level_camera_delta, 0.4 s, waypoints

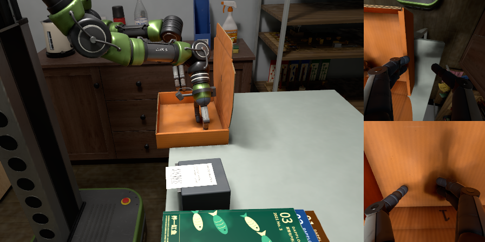R 53 507 839, 4 100 2, -13 -1 99, 57, tips 0 -42 145, 12 32 146, -12 33 146. L -23 454 1073, 10 99 -9, -2 9 100, 47, tips 0 23 145, 12 -37 148, -12 -44 150. Base. Camera 526, -2 51 86, 100 4 0

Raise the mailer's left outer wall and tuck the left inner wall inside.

R497513500504500501484t500516501i500502501m500500500 L502500493494500500487t500500500i500512499m500521497 B500500500
